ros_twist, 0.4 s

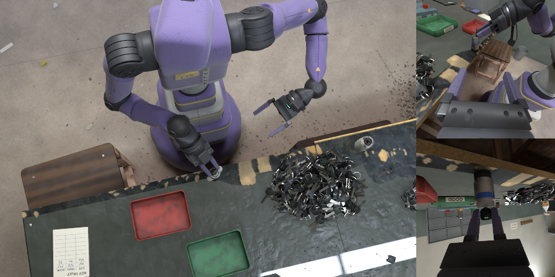R 326 -7 81, 68 37 -64, -48 88 0, 20. L 228 176 102, 34 -91 -24, -93 -37 8, 68. Camera 496 -64 1363, -20 5 -98, 22 97 1

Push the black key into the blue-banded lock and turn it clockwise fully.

right_twist: {linear: {x: -0.002, y: -0.001, z: 0.003}, angular: {x: -0.01, y: 0.00, z: 0.01}}
right_gripper: {position: 0.068}
left_twist: {linear: {x: 0.000, y: 0.000, z: 0.000}, angular: {x: 0.00, y: 0.00, z: 0.00}}
left_gripper: {position: 0.068}
